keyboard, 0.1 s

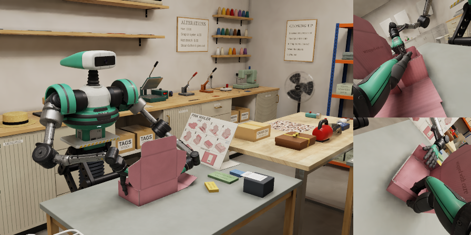R -217 684 1511, -2 100 -7, 72 7 69, 5, tips 15 35 124, 23 55 124, 7 55 123, -10 43 53, -23 41 51. L -62 715 1694, -52 84 -17, 59 49 64, 29, tips 55 -104 74, 27 -144 97, 4 -153 102, -17 -145 97, -40 -123 84. Base. Camera 726, 0 21 98, 100 -1 0

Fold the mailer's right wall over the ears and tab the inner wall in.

R> x5 L> little 0 2 2
